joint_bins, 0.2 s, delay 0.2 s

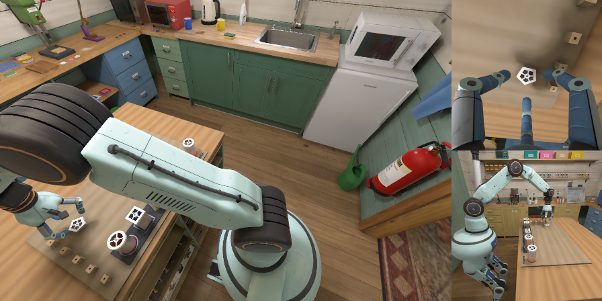R joints -19 39 80 -3 55 -49, 544 187 87, 0 0 -100, 36 93 -1, 62, tips 0 -39 146, 34 19 146, -34 19 146. Torso joints 285. Base. Camera 2 141 669, 24 -57 -78, -92 -39 0

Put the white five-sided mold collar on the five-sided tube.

128 131 127 128 126 128 112 128 128 128 128 128 128 128 128 128 128 128 128 128
